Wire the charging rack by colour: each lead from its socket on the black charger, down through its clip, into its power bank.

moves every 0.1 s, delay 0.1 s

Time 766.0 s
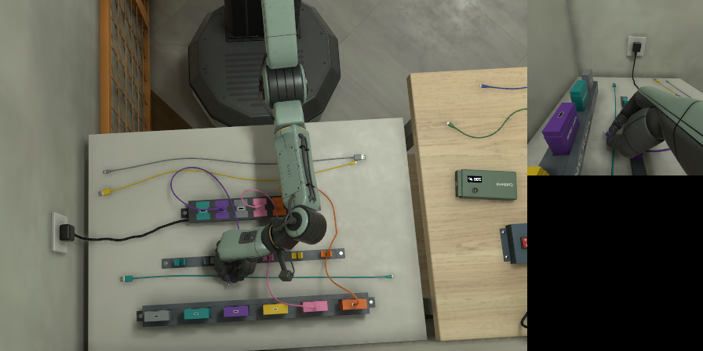C578 R478849255480585451405495530000t519547648i523566649m508554576r486550604e512818364

R489477494r500500502
R490465504499500501500
R490461506500498503500
R494466502507492508500
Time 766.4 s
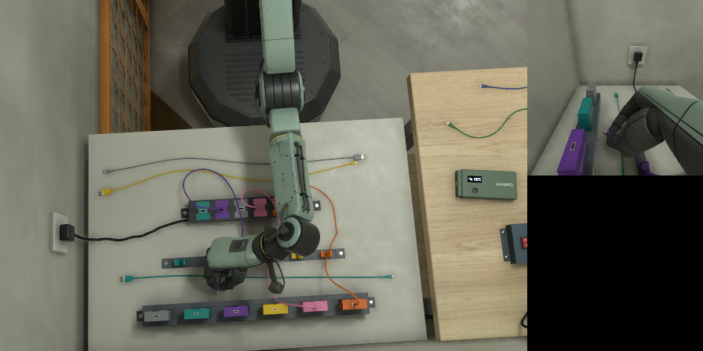C578 R474836256478584450405493529000t519547648i523566649m508554576r486550605e510815362

R500468498514486513500
R505467498518484517500
R506466500519484518500
R506467499519484518500
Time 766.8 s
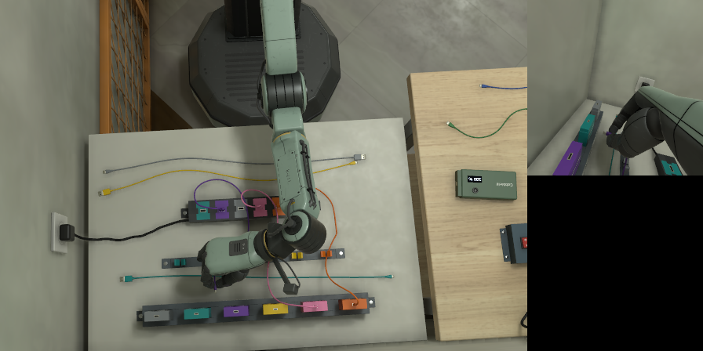C578 R475821256468588466406467502000t519547648i523566649m508554576r486550605e513811360

R505469497519483518500
R504468494519483518500
R502468492520483518500
R502471491520483518500
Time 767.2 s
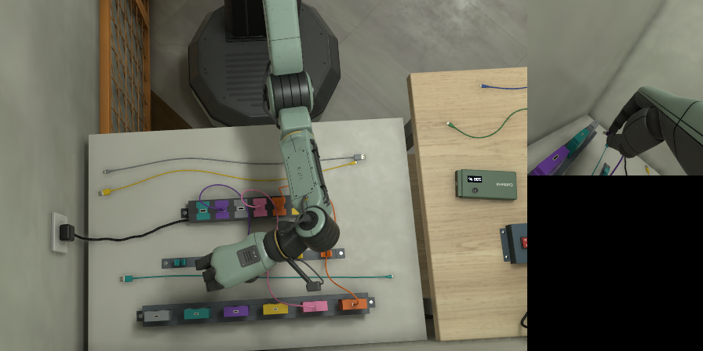C578 R476805254448584484425446461000t519547648i523566649m508554576r486550605e515807358

R503475489519483518500
R507484486518483518500
R512493483518483518500
R517503482518482517500
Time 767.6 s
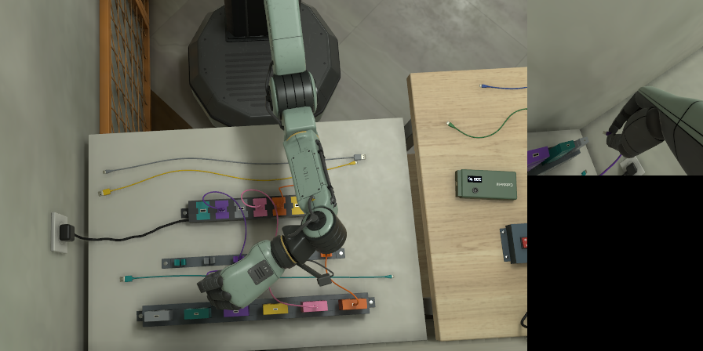C578 R479799248430571491455446429000t519547648i523566649m508554576r486550605e517804357

R519512483519482517500
R518521486519482517500
R516527488519483516500
R512532491520484517500
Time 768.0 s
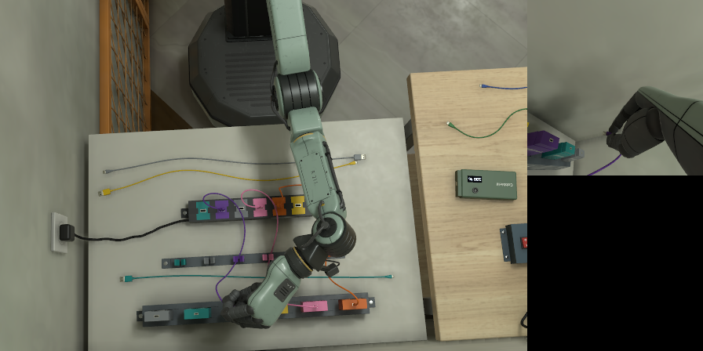C578 R485806242417555490485461409000t519547648i523566649m508554576r486550605e519807358

R508534495519485517500
R503534498513490512500
R500531499507495506500
R500526499
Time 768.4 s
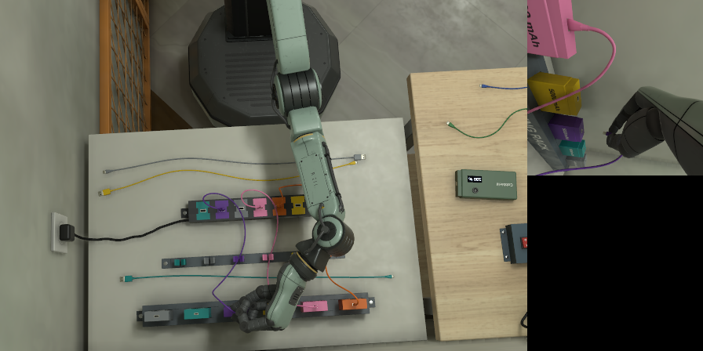C578 R487821240410541487505481402000t519547648i523566649m508554576r486550605e519812361

R500521500501499500500
R500512500
hold
hold
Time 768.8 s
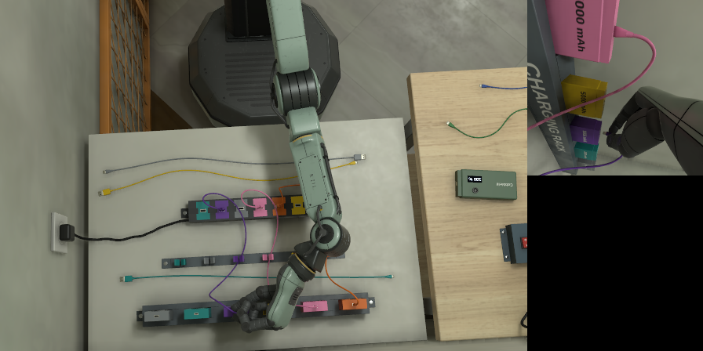C578 R487825240410541487506481402000t519547648i523566649m508554576r486550605e519813362

hold
hold
R500501501500500501500
R500502501500500503500
R500502501500499503500
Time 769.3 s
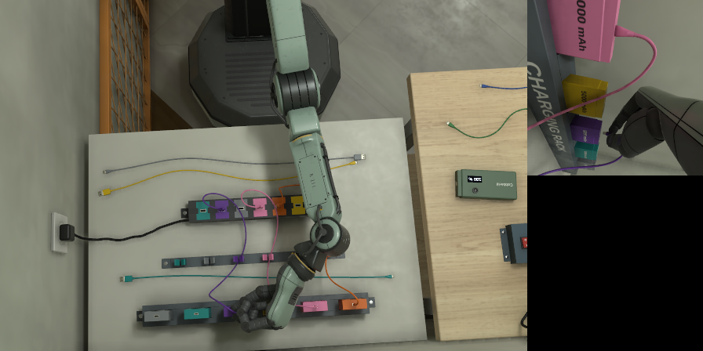C578 R487826240409539487506482402000t519547648i523566649m508554576r486550605e519814362

R501503501501499502500
R500502501501500502500
R500500501500500501500
hold
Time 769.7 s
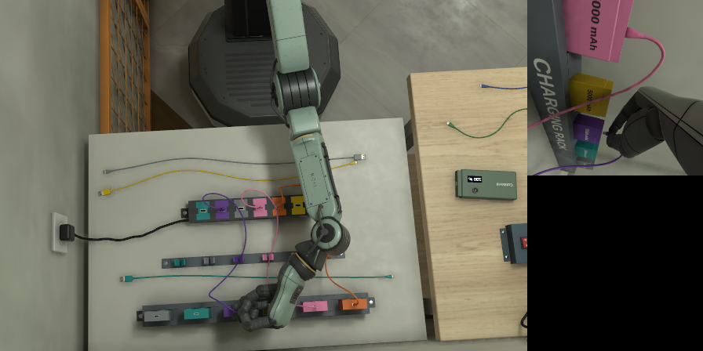C578 R487826241408537486507482402000t519547648i523566649m508554576r486550605e519815363

R500500500
hold
R500501500
R500503500501500500500
hold
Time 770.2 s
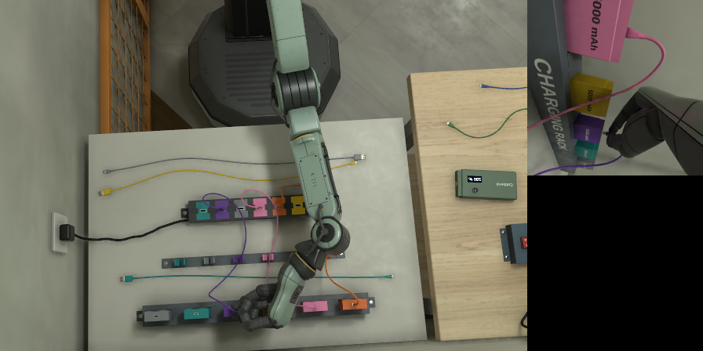C578 R487827241408537487507483402000t519547648i523566649m508554576r486550605e519815363

R500502500
hold
R499503500
hold
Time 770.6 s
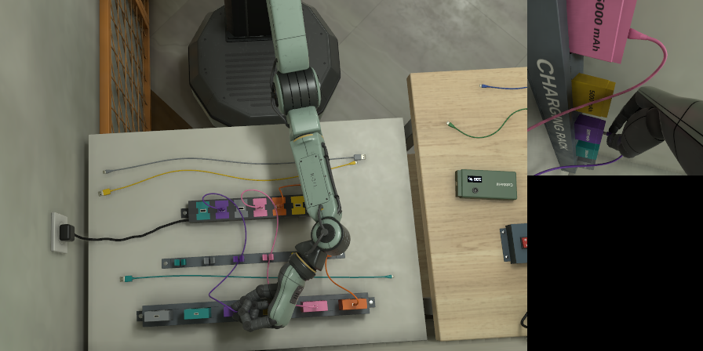C578 R487827241408537487508483402000t518547648i523566649m508554576r486550605e519815363

hold
R500502500
hold
hold
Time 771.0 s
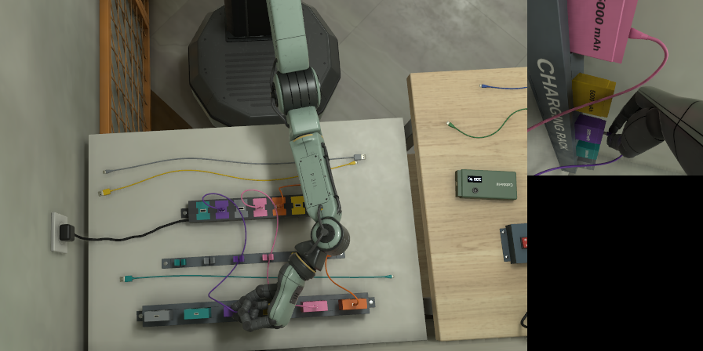C578 R487827241408537487508483402000t518547648i523566649m508554576r486550605e519814363

R500503500499500500500
R500504500497500499500
R500504501496500499500
R499504501497500500500
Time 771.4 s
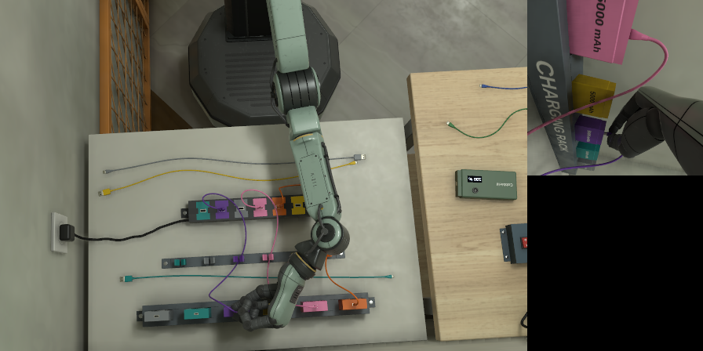C578 R487827241408537485507479403000t518548647i522566649m508554576r486550605e519816364

R499504500
hold
hold
R500504500498500499500
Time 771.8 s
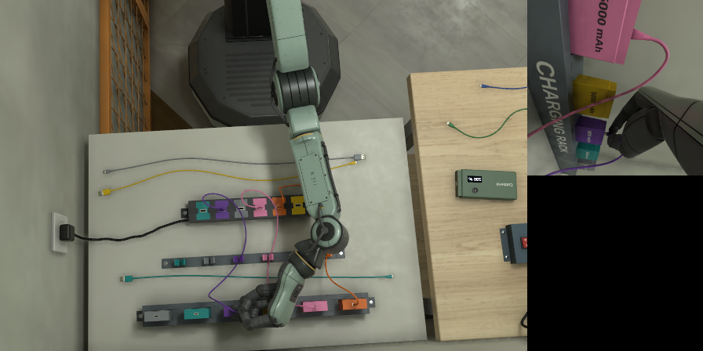C578 R487828241408536484508478403000t518548647i522566649m508554576r486550605e519816364

R500505501495500499500
R499505501495500499500
R499505500495500499500
hold
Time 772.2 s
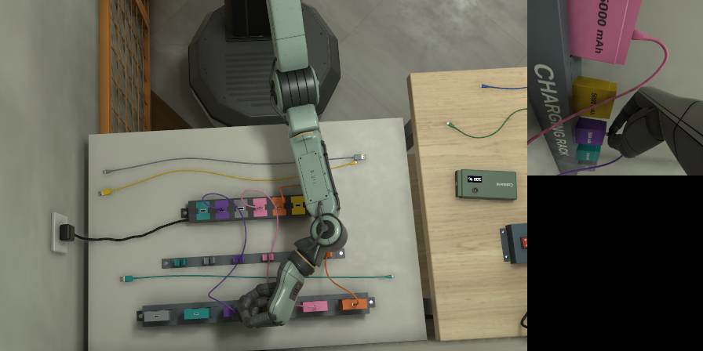C578 R487828241409536481507470405000t517548647i522566649m508554576r486550605e519818365

R500505500
hold
hold
Rt503499501i499500500m500499514r501497482
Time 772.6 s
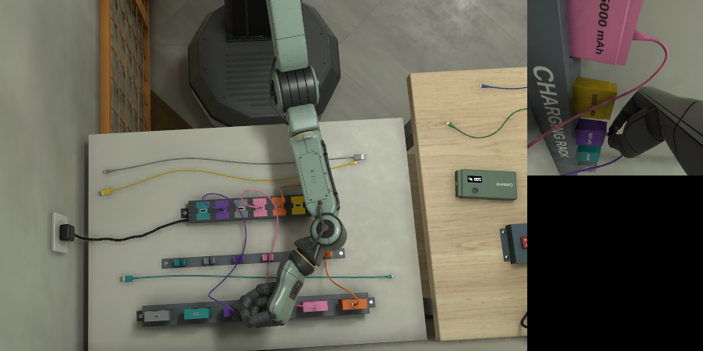C578 R487828241409536481507469405000t516548647i522566650m508554576r486550605e519819366

Rt504507498i501492497m500499511r501498474
Rt505515495i503484494m500500505
R499502500500500500500t505519493i504480492m500500496r500501491
Ri503481492m500500496r500500496
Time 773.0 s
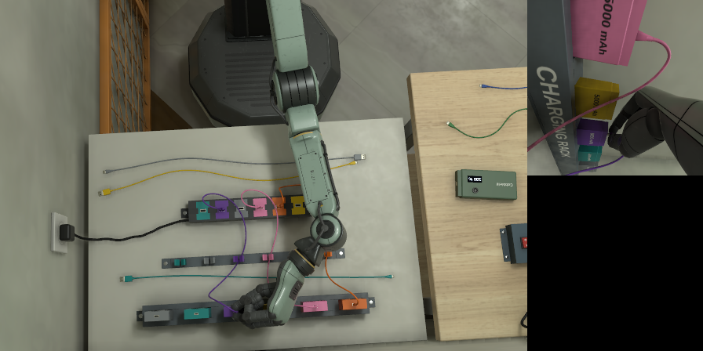C578 R487829241409536481507469405000t517549647i524566650m508553583r487548580e519819366

R500502500m500500496r500500496
Rm500500496
Rr500500496
Rm500500497r500500497
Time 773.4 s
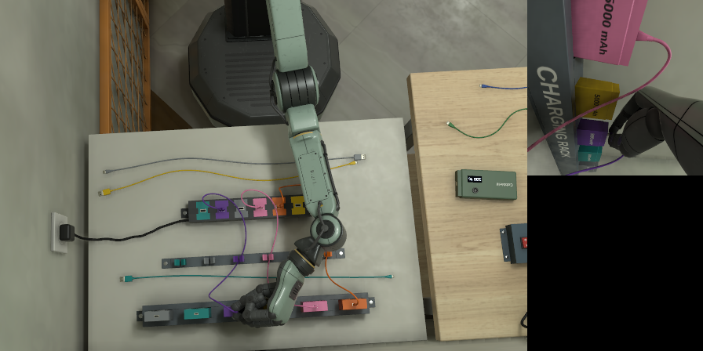C578 R487829241409536481507469405000t516549647i522566649m508553579r487548576e519819366

Rm500501497r500500497
R499502500498500500500r500500497
R499504501496500500500
R500505501496500499500r500501497
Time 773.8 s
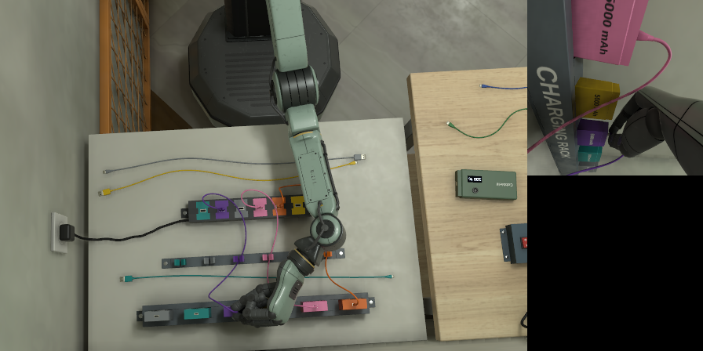C578 R487829241409535480507466406000t516549647i522566649m508554576r487548572e519820366

R500505501496500499500
hold
Rr500501498
hold
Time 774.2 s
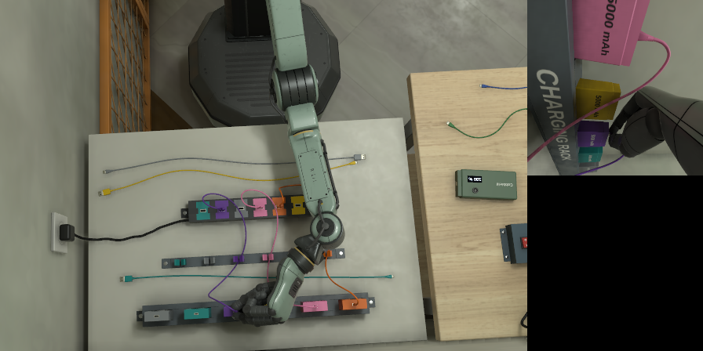C578 R487829241409535479507463408000t516549647i522566649m508554576r487550569e519821367

hold
R499506500498500498500r499502499
R499506500497500495500
R499506500499501495500
R499506500500501496500
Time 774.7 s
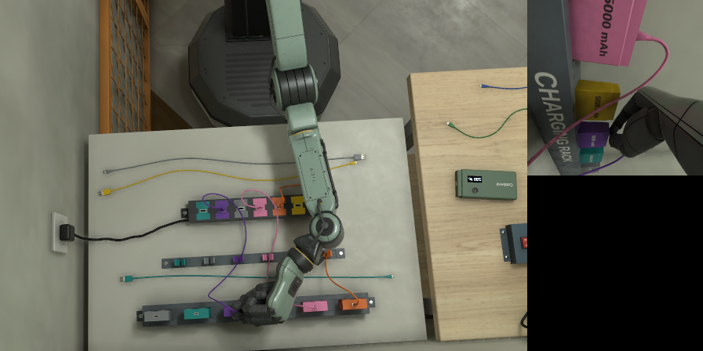C578 R487829241410538478505459409000t515550647i522566649m508554576r486552568e518821367

R499506500500500501500
R500507500500500506500
R501508500500500508500
R501507500500500507500
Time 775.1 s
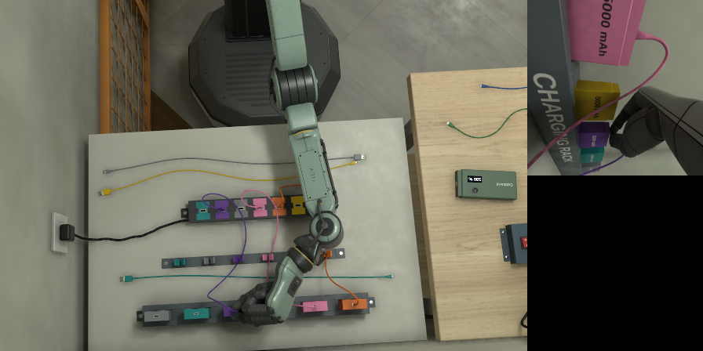C578 R487830241409534478507459409000t515550647i522566650m508554576r486552568e519821367

R500506499501500501500
R499505499501500495500
R499504500501500495500
hold
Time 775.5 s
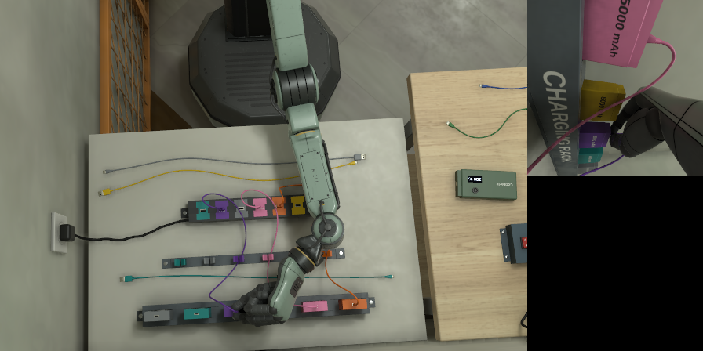C578 R487830241409534478507459409000t514550647i522566649m508554576r486552568e519821367

R499505500
hold
Rt509519493i504477490
R499506500t510524490i505473487
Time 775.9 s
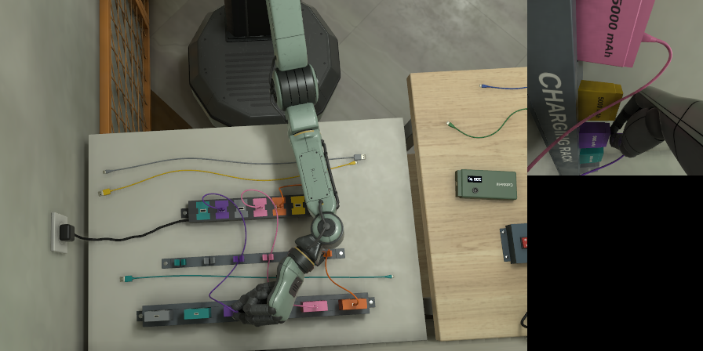C578 R487830241409534478507459409000t514551646i523566650m508554576r486552568e519821367

R499507500t510524489i504472486
Rt510522490i502470485
Rt512522491i503471486
hold
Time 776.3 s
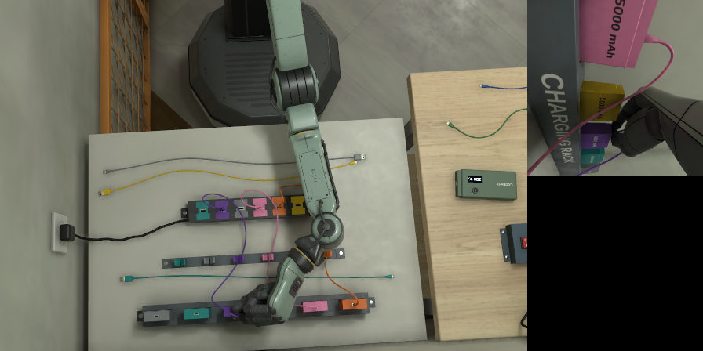C578 R487830241409534478507459409000t513553646i523566650m508554576r486552568e519821367

hold
R499505501498500499500
R498505501495500498500t514522490
R498504502493500497500
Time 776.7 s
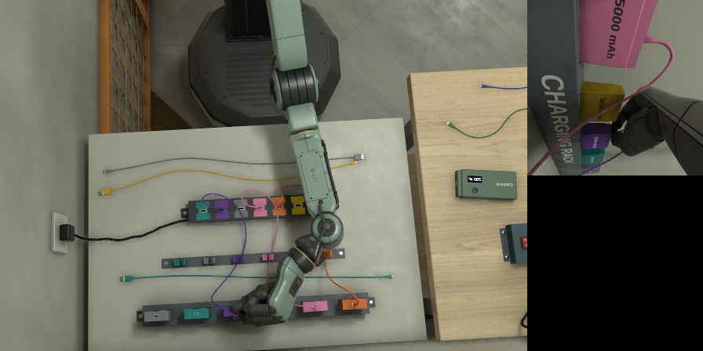C578 R487830241409534476507455411000t512553646i523566650m508554576r486552568e518822368

R498504502492501496500
R498505502491501496500
R499505502491500497500
R499505502493500497500t515521491
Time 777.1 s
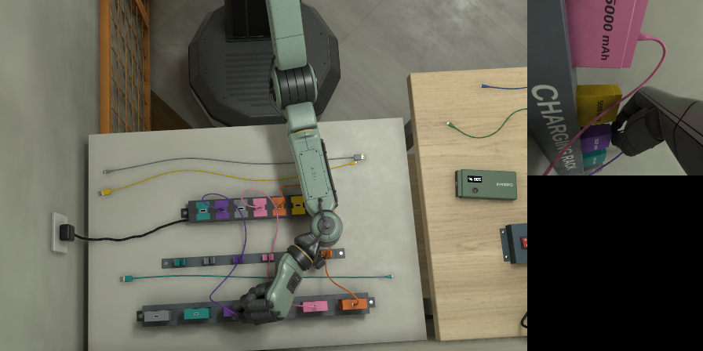C578 R487830242411535471504442419000t513554645i523567650m508554576r486552568e518824369

R498504501494501497500
hold
hold
Rt516521491
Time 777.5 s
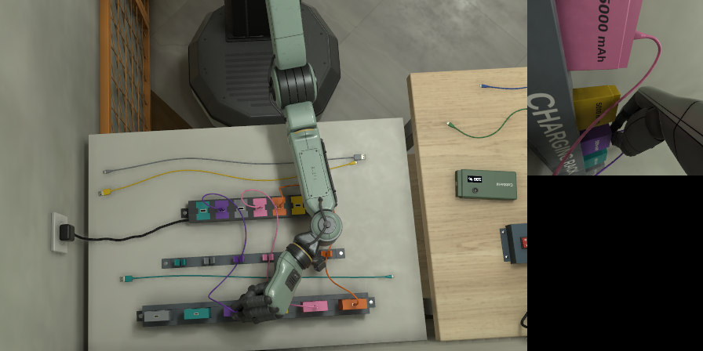C578 R487830242412536470502438421000t513553646i523567650m508554576r486552568e518824369

hold
R499505500500500500500
R499506501498500500500
R499507501497500499500
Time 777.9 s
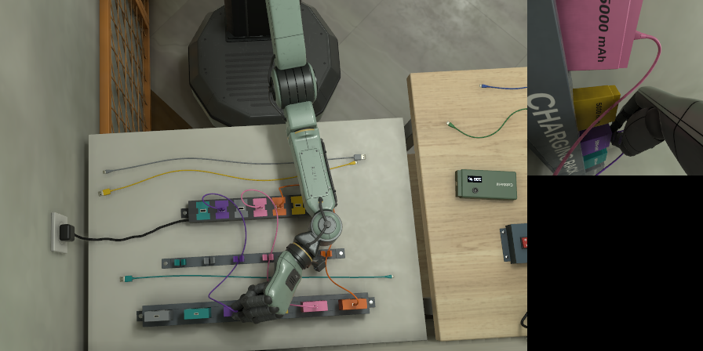C578 R487830242412535469502437422000t513553646i523567650m508554576r486552568e518824370

R499507500499500498500t517522490
R499507500500500496500
R498506500501500495500
hold
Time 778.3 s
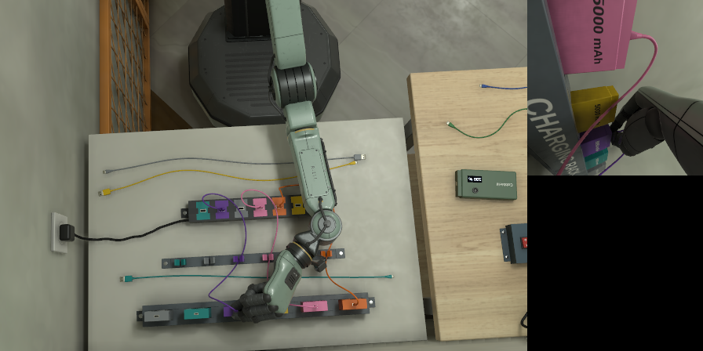C578 R487830242413538468499436424000t513553646i523567650m508554576r486552568e518824370

R499508500501501501500
R500508500500501505500
R500509500500500507500t518521490
R500509500501500507500
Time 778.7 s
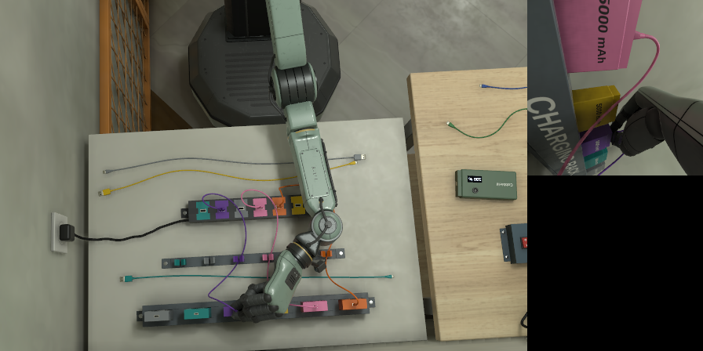C578 R487830242411533469503435424000t513553646i523567650m508554576r486552568e518824369

R499507500501500501500
R498506500501500495500
hold
R499507500501500498500
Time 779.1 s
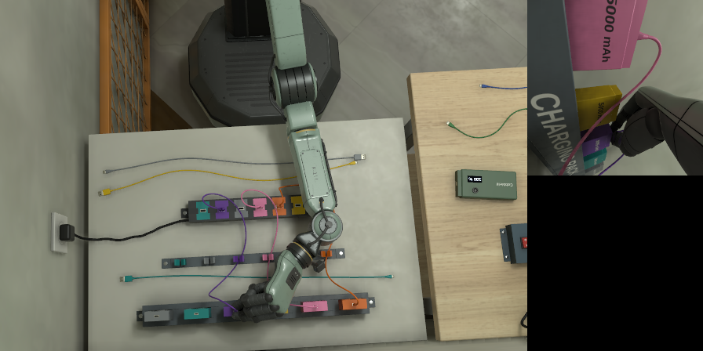C578 R487830242411534469502435424000t514553645i523567650m508554576r486552568e518824370

hold
Rt519521491i505470485
hold
R499506500
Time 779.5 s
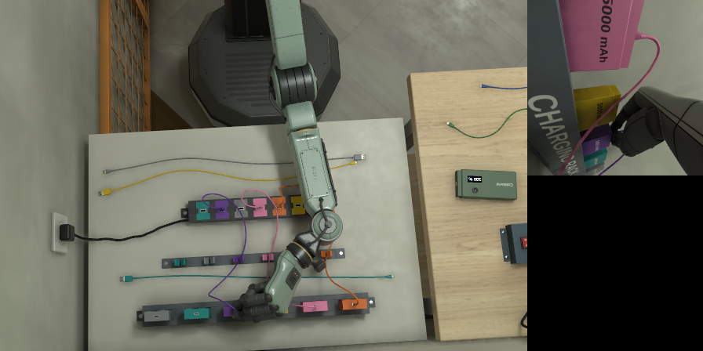C578 R487830242411534469502435424000t514553646i522567650m508554576r486552568e518824370

R499505500502500500500
R499504499505500500500t520522490i506471486
R499503498508500500500
R499503498509500500500
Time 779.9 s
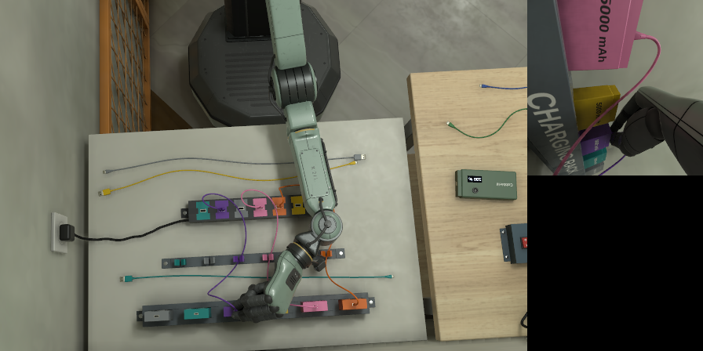C578 R487830242411536471502440420000t515552646i522567650m508554576r486552568e518824369

R499503498509500500500
hold
hold
hold
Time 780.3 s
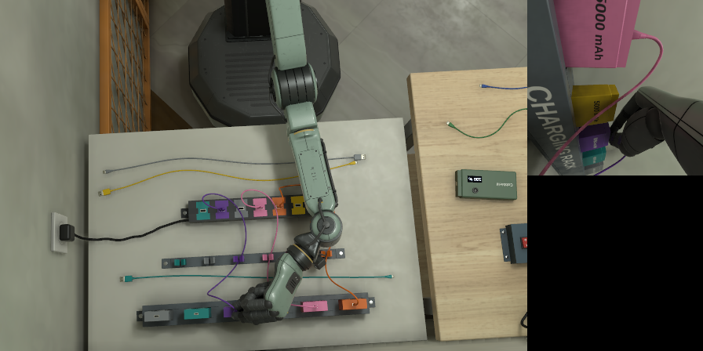C578 R487830242411538474502447416000t516551647i522567650m508554576r486552568e518823369

R500504499504500500500
R500502499507500500500
R499501499509500500500
R499500499510500500500
